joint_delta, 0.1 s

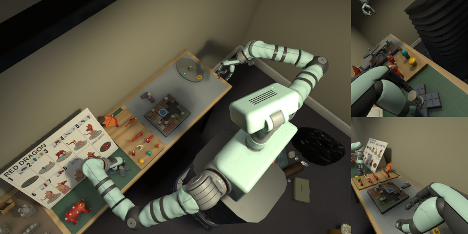R joints -17 89 19 124 140 -56 17, 342 -281 222, -26 56 -79, 91 42 0, 13, tips 13 21 105, 13 58 106, 5 37 62. L joints 26 53 -10 79 135 -124 -36, 410 369 36, -18 1 -98, 4 100 0, 7, tips 13 -25 104, 13 -52 106, 6 -36 62. Torso joints 255. Base. Camera 88 426 1265, 24 -33 -91, -72 -69 6

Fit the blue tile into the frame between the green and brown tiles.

Rt500500500i500500500m500499500 L499498500499496501497494t500496500i501506500m500500500
